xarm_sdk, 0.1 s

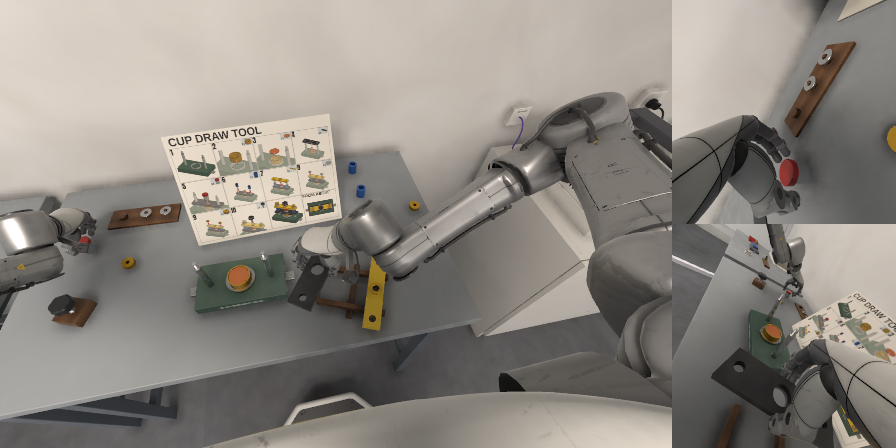R 452 -34 950, -1 0 -100, 56 83 -1, 49, tips 13 18 134, 25 84 135, 7 84 135, -11 45 61. L 688 578 895, 5 42 -91, -99 13 0, 49, tips 13 -18 134, 25 -83 136, 7 -83 135, -11 -44 72. Base. Camera 129 -13 1554, 59 -12 -80, -20 -98 0
right.set_servo_cartesian([451.8, -34.1, 950.2, -179.6, -0.3, 145.9])
right.set_gripper_position(405)
right.move_thumb(13.3, 18.2, 133.9)
right.move_index(25.2, 83.6, 135.4)
right.move_middle(6.6, 83.8, 134.9)
right.move_ring(-10.8, 45.3, 60.9)
left.set_servo_cartesian([687.8, 577.8, 895.0, -180.0, 24.9, -97.3])
left.set_gripper_position(404)
left.move_thumb(13.2, -17.9, 134.2)
left.move_index(25.4, -83.4, 135.6)
left.move_middle(7.0, -83.4, 135.4)
left.move_ring(-10.8, -43.6, 71.7)
base.move(0.0, 0.0, 0.0)

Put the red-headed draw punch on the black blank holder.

right.set_servo_cartesian([459.8, 0.4, 986.4, -179.7, 0.2, 136.4])
right.set_gripper_position(285)
right.move_thumb(17.2, 64.1, 117.0)
right.move_index(23.5, 58.3, 129.4)
right.move_middle(5.9, 60.5, 126.9)
right.move_ring(-10.8, 47.1, 60.1)
left.set_servo_cartesian([687.8, 577.8, 894.8, -180.0, 24.8, -97.3])
left.move_thumb(13.0, -17.6, 134.2)
left.move_index(25.4, -83.6, 135.7)
left.move_middle(7.0, -83.6, 135.4)
left.move_ring(-10.8, -43.7, 71.7)
base.move(-0.2, -0.2, 0.0)
